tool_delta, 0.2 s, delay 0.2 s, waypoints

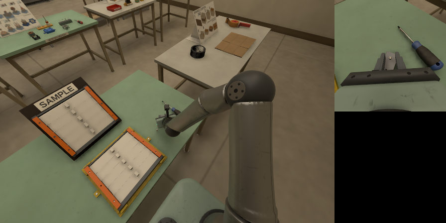R -28 679 458, -24 63 73, 95 0 31, 28. Base. Camera 712, 0 81 59, 100 0 0

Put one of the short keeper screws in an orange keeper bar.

R500500500501499500472 B499500500
